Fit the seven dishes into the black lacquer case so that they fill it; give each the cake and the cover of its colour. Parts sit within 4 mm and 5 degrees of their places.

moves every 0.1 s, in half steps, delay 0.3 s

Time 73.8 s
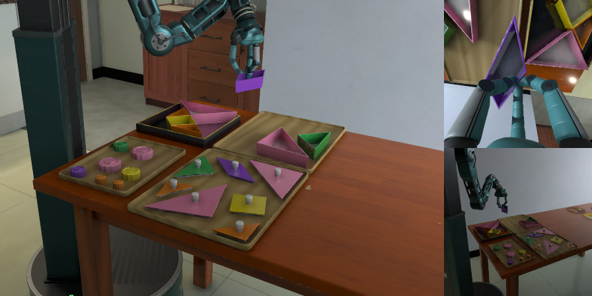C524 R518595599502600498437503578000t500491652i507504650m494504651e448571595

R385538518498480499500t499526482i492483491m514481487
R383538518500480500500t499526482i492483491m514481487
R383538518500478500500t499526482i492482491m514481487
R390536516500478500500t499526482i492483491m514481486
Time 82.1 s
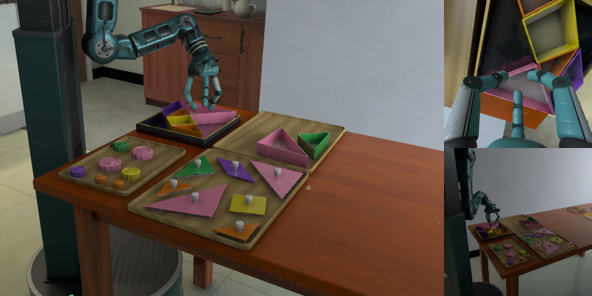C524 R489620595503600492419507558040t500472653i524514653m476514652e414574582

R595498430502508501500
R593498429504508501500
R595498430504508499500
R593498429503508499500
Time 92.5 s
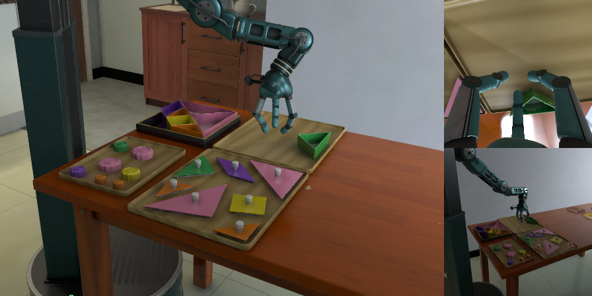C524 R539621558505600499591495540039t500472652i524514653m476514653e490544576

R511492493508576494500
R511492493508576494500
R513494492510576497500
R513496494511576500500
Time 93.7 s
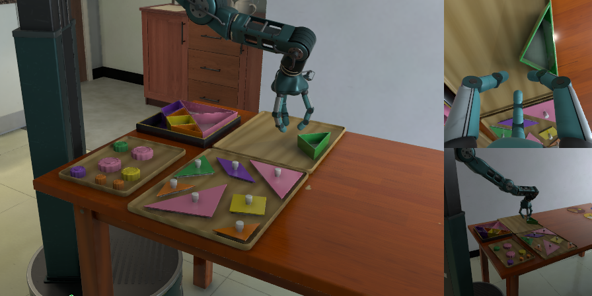C524 R548618553509600497525495403039t500472652i524514653m476514653e488542561

R517496495505576504500
R517496493505576504500
R519496494503578503500
R517498495503576503500
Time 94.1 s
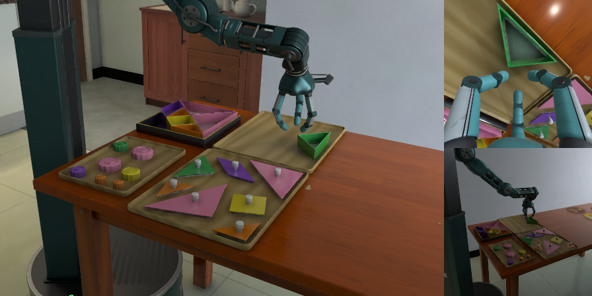C524 R552617552506600498469500405039t500472652i524514653m476514653e483548562

R516496497503566503500
R512498496501556503500
R510498497499536502500
R504500499499518502500
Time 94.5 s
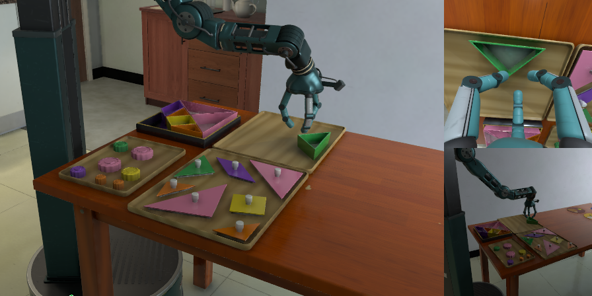C524 R556616550502600500418501443039t500472652i524514653m476514653e480552565

hold
R500500500500502500500
hold
hold
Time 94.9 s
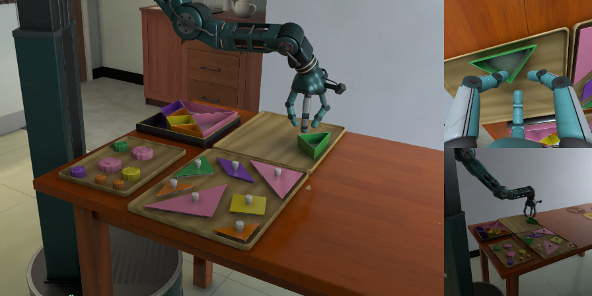C524 R558616550500600500405500468039t500472652i524514653m476514653e480552567

R498504499t500505500i495497500m505497500
R498510499
R496524499t500505500i495497500
R496534499t500505500i495497500m505497500
R498538499t500505500i495497500m505497500
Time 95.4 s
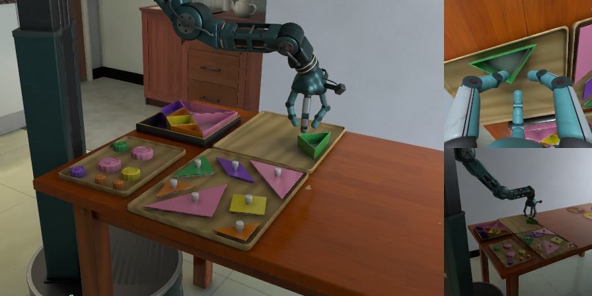C524 R558616550500600500405500470038t500473652i524514653m477513653e479552567

R500536500t500505500i495497500m505497500
R500526500t500505500i495497500m505497500
R500516500t500505500i495497500m505497500
R500508500t500505500i495497499m505497499
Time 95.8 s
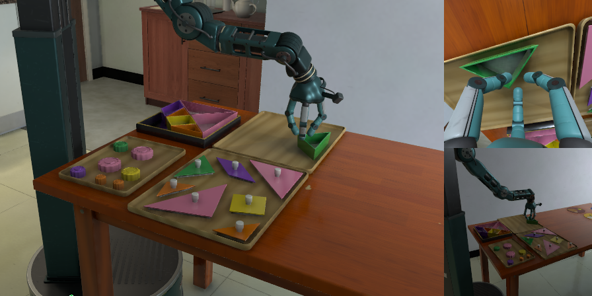C524 R558622550500600500405500470023t500480652i517510653m483510653e480552567

Rt500505500i494497499m505497499
Rt500505500i495497500m505497500
Rt500505500i496498500
Rt500499500i500500499m505497500
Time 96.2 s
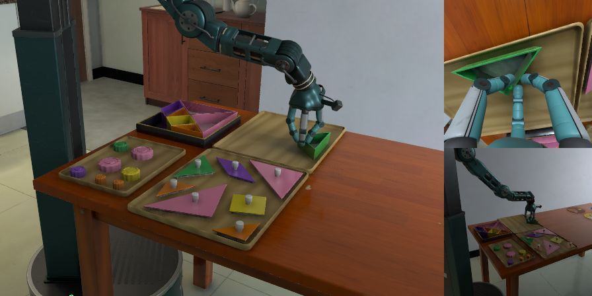C524 R558627550500600500405500470011t500486652i512507653m489507653e481551566

R500500500t500505497i494496496m506497496
Rt500514492i483490489m516491489
Rt500522487i475486481m524486480
Rt500523486i474485479m526485478
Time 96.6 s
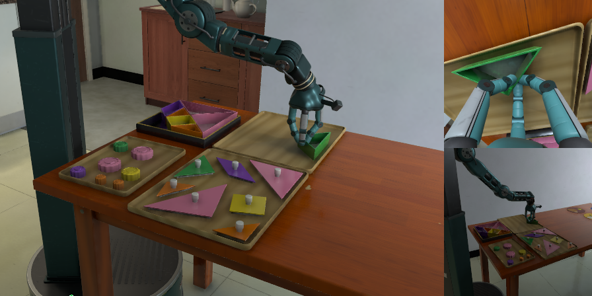C524 R558626550500600500405500470005t500488654i509505653m492505654e481551566

Ri475486480m525485479
R500498500
R500490500
R500478500
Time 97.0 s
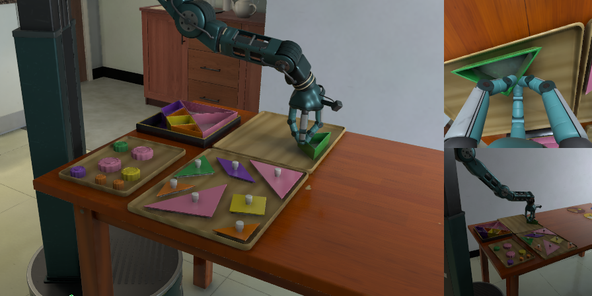C524 R558627550500600500405500470000t500490652i506503651m494503651e481551566

R500462500
R500448500
R497448501500498500500
R494460504
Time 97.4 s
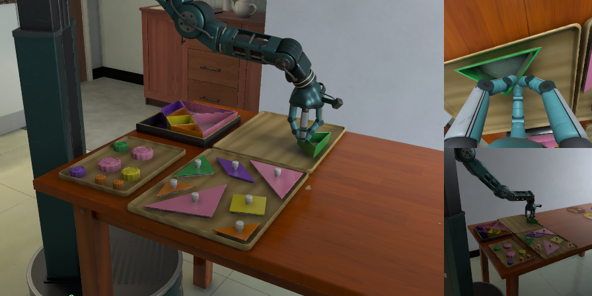C524 R558624550500600500405500470000t500490652i506503651m494503651e480551567

R478478513502490501500
R458492528502480501500
R433500544503470499500
R413502558503462499500
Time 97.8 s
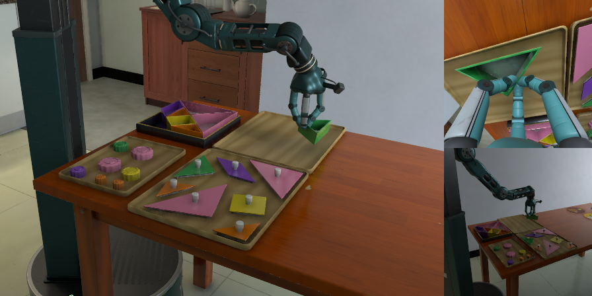C524 R557614550500600500405500469000t500490652i506503651m494503651e478553567

R404500566504458499500
R402500567504454499500
R400502566504454499500
R399502568504454499500
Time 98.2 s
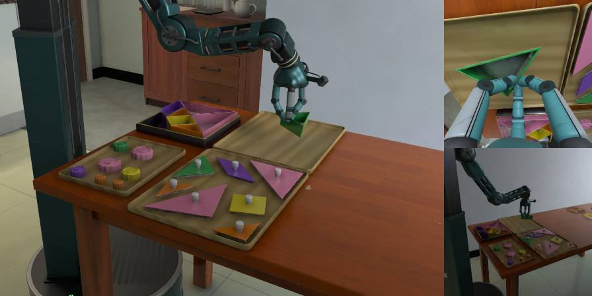C524 R544614559501600501413501450000t500490652i506503651m494503651e467563572

R399502568504454499500
R399502568504454499500
R402502567505454498500
R404502566505456498500
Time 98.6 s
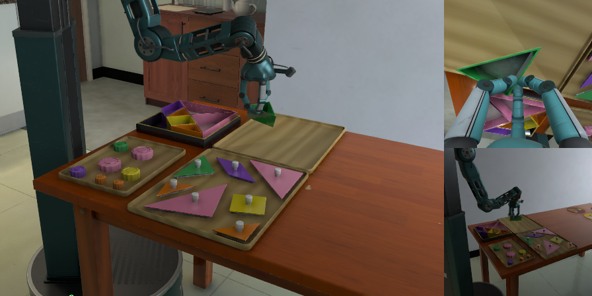C524 R523614573501600504435504424000t500490652i506503651m494503651e450571579

R411500559504460499500
R427500550503466499500
R452502532503478499500
R475502517502488501500
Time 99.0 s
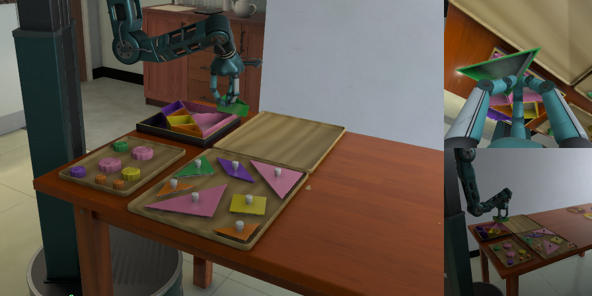C524 R502614588502600507464507407000t500490652i506503651m494503651e433575585

R492500506
hold
hold
B496500498
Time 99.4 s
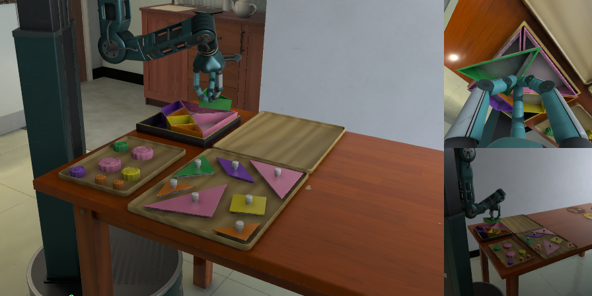C524 R491614596502600508480508402000t500490652i506503651m494503651e424575587

B484500494
B467500488
B455501483
B451501481
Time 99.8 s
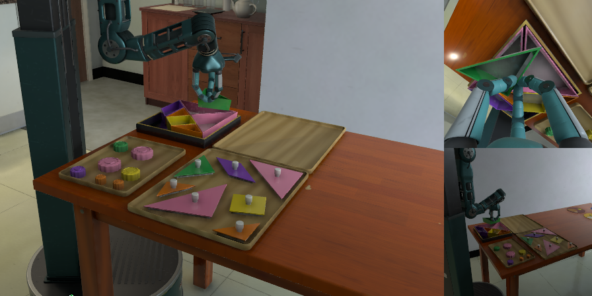C524 R490614596501600508481508402000t500490652i506503651m494503651e423575587

B456501484
B467500489
B483500494
B492500490
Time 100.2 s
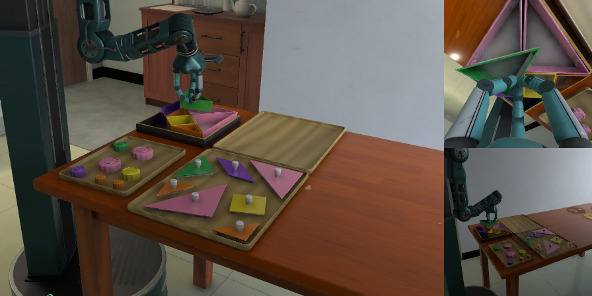C524 R476614592501600508477508403000t500490652i506503651m494503651e407575586

B489500476
B479501458
B471502445
R488494498 B469502443
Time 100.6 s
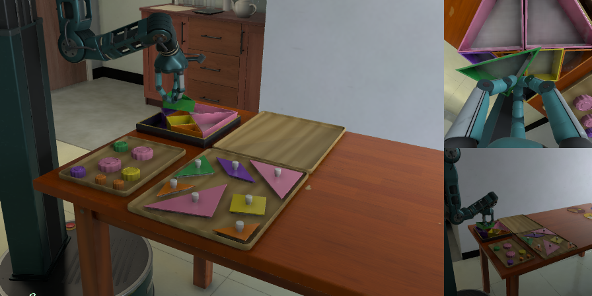C524 R463614589502600508474508404000t500490652i506503651m494503651e397575585

R494496500501500498500 B473501451
B481501465
R510504501 B491500483
R510504501
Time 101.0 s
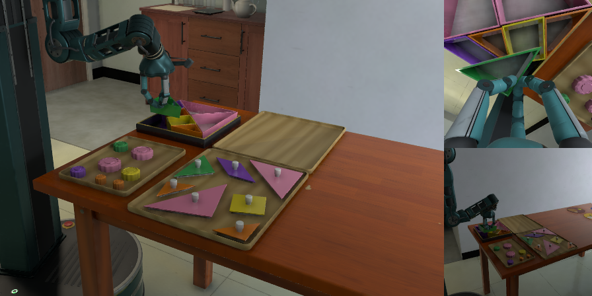C524 R452614576503600508460509409000t500490652i506503651m494503651e386575583

hold
hold
hold
hold
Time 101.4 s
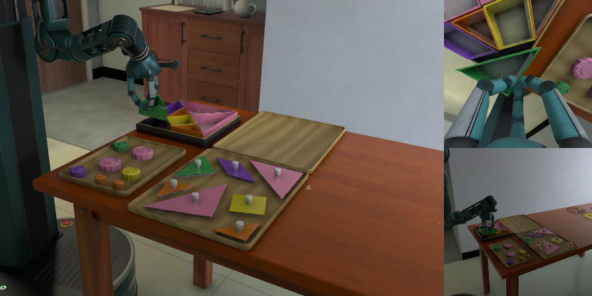C524 R447614572504600508454509412000t500490652i506503651m494503651e380575583

hold
hold
hold
R500502500
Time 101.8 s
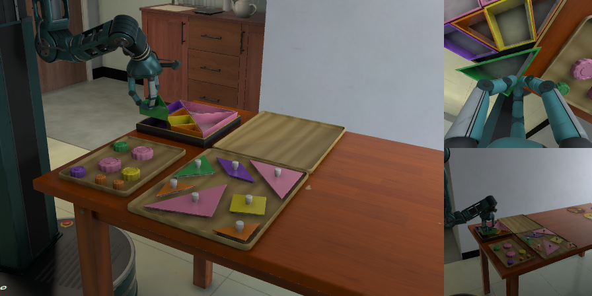C524 R447614572504600508454509411000t500490652i506503651m494503651e381575583

hold
R497506501503500499500
R497510501503500497500
R499512502
